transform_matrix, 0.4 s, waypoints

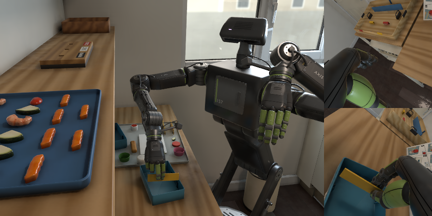R 501 6 79, 4 7 -100, 56 82 8, 0, tips 15 40 124, 24 54 126, 7 54 125, -10 43 56, -22 42 51. L 376 335 374, -1 0 -100, -90 -43 0, 96, tips 15 12 123, 21 -106 124, 4 -106 125, -13 -107 122, -28 -104 102. Base. Camera 1046 678 740, -59 -71 -40, -77 64 0
right matrix: -0.826 0.561 0.041 0.501 0.563 0.823 0.073 0.006 0.007 0.083 -0.996 0.079; gripper: 0.000; thumb: 0.015 0.040 0.124; index: 0.024 0.054 0.126; middle: 0.007 0.054 0.125; ring: -0.010 0.043 0.056; little: -0.022 0.042 0.051
left matrix: 0.427 -0.904 -0.006 0.376 -0.904 -0.427 0.005 0.335 -0.007 0.004 -1.000 0.374; gripper: 0.096; thumb: 0.015 0.012 0.123; index: 0.021 -0.106 0.124; middle: 0.004 -0.106 0.125; ring: -0.013 -0.107 0.122; little: -0.028 -0.104 0.102
base: 0.000 0.000 0.000

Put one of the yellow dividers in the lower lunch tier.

right matrix: -0.863 0.505 0.029 0.501 0.505 0.858 0.090 0.003 0.021 0.092 -0.996 0.067; thumb: 0.017 0.050 0.121; index: 0.023 0.049 0.124; middle: 0.006 0.051 0.124; little: -0.021 0.041 0.051
left matrix: 0.427 -0.904 -0.006 0.376 -0.904 -0.427 0.007 0.335 -0.009 0.003 -1.000 0.374
base: 0.000 0.000 -0.001
